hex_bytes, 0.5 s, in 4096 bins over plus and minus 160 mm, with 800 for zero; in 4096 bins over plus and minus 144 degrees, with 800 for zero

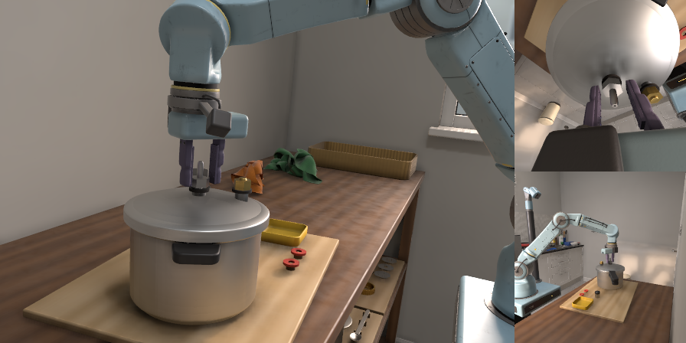R -80 144 606, -1 100 0, 78 1 62, 34. Camera 335, 2 21 98, 100 -8 0

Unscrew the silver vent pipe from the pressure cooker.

8B08697FF801807B4B86C
